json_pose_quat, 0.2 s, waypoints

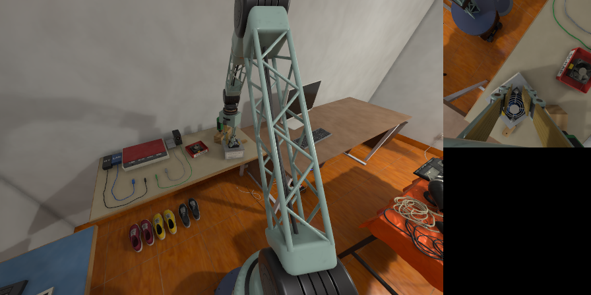R 784 -263 142, 0 0 -100, 88 47 0, 31. Camera 56 171 796, 68 -35 -64, -46 -89 0
{"arm": {"position": [0.784, -0.263, 0.142], "rotation": [0.000, -0.516, -0.857, 0.000], "gripper": 0.031}}

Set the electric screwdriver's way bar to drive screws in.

{"arm": {"position": [0.784, -0.264, 0.142], "rotation": [-0.001, -0.517, -0.856, -0.001], "gripper": 0.071}}
